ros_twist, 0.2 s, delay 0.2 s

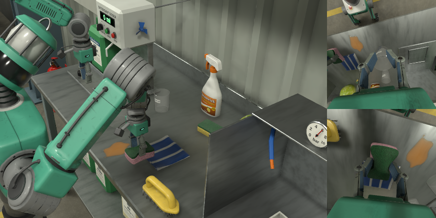R 426 -62 82, 0 -1 -100, -2 100 -1, 44. L 376 248 244, 0 0 -100, -2 100 0, 26. Base. Camera -67 -1011 950, 45 71 -55, 84 -54 0

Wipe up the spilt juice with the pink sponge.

right_twist: {linear: {x: -0.087, y: 0.142, z: -0.081}, angular: {x: 0.00, y: 0.00, z: 0.00}}
right_gripper: {position: 0.044}
left_twist: {linear: {x: 0.000, y: 0.002, z: 0.000}, angular: {x: 0.00, y: 0.00, z: 0.00}}
left_gripper: {position: 0.026}
cmd_vel: {linear: {x: 0.000, y: 0.000}, angular: {z: 0.00}}
